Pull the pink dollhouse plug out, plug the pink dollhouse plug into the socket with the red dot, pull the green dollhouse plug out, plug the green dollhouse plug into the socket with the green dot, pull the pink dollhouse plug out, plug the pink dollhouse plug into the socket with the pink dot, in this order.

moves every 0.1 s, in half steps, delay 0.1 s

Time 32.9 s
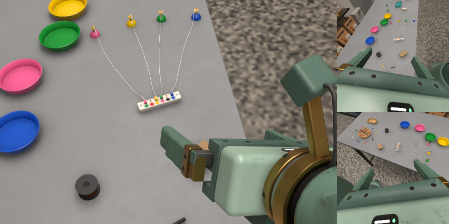C552 R557587407435565460438484577110e628579487 L511588310464555575592536518110e571615251

hold
Le492506506
Le481516518
Le474522525
R502498500 L502498500e473522527
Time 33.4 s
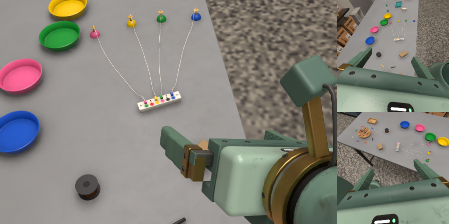C552 R557587407435565460438484577110e628579487 L511588310464555575591536518110e567618254

L502500502500498498460e477516521
L499502506497494495460e483504511
L495504511496488491466
L492506517495482487500
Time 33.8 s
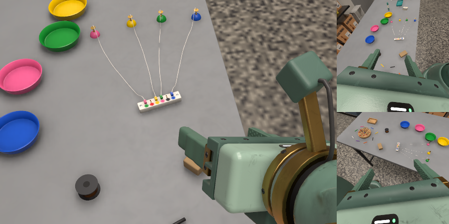C552 R557587407435565460438484577110e628579487 L511589311462558572592533522068e563620257

L491510522491476484500
L487512528489472483500
L487514532491470484500
L486516534491468484500
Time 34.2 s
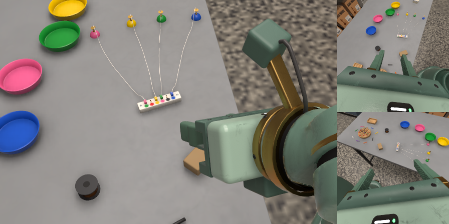C552 R557587408435565460438484577110e628579487 L508592317457567560590523538046e559615256

L486518536491466486500
L485520538493466486500
L483520539494466488500
L482522543494466490500
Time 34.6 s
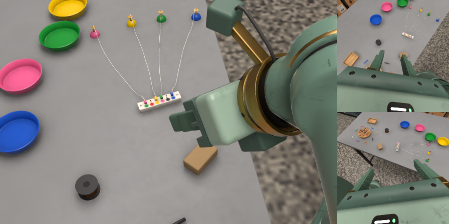C552 R557587407435565460438484577110e628579487 L504596325451575544579517559046e551606255

L483524545496464491500e451446507
L483526549497464493500
L483524545499468496500e454412506
L486520534498476498500e467414503
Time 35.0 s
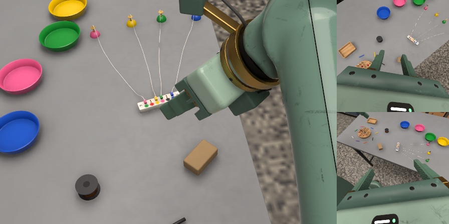C552 R557587408435565460438484577110e628579487 L500602335447580528562514577046e540590256

L492516525500482498500e473448512
L493514521502482498500
L491514522502484498500
L490516526500484498500e463526545
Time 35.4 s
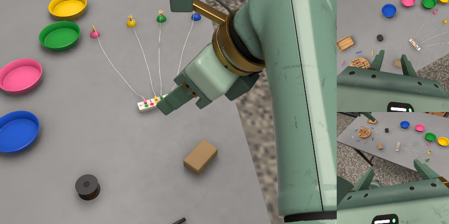C552 R557587407435565460438484577110e628579487 L498606340445581521551513585046e533585260

L493520531500482498500e463510547
L492520533502480498500e466480539
L492522533502478498500e467460538
R500500498 L490526535502478498500e466452541
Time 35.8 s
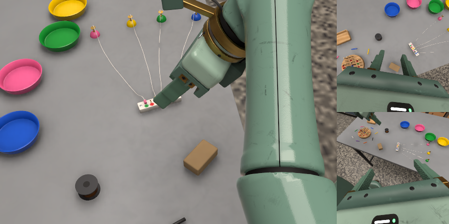C552 R557587407435565460438484577110e628579487 L496610347443581513538512592046e525582270

L488528536504478499500e469452546
L489530539505476497500e468458550
L488538544505470497500e464466568
L484546554506466499500e464476584
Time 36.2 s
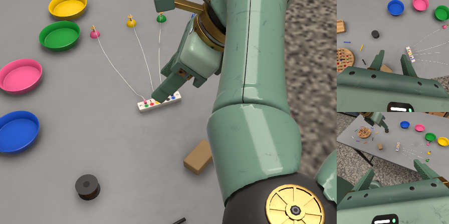C552 R557587407435565460438484577110e627579487 L493618356443582504519509598046e518573282

L483552558508464500500e469490589
L487558558509464498500e474504586
L487562558509466496500e480506588
L487564557507466495500e486504587
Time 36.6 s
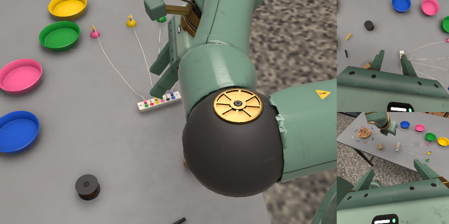C552 R557587407435565460438484577110e627579487 L489630369445583493491503600046e512573302

L491560549508470494500e493504576
L495554540508476494500e498506563
L498544528505482495500e501506551
L499532520503486497500e502504537
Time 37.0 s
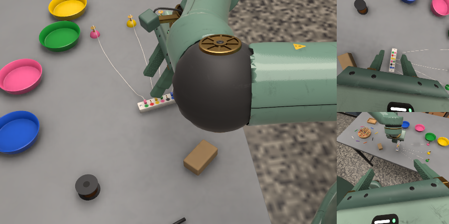C552 R557587407435565460438484577110e627579487 L487642378450586485472500596046e511573316

L499520512501492496500e501500523
L501510506500496498500e501498515
Le500498502
hold
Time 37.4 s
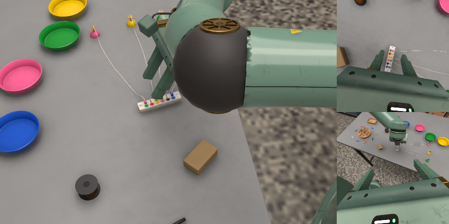C552 R557587407435565460438484577110e627579487 L487645380452586483467500595046e511573320

hold
hold
L500500500
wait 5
L502498498
hold
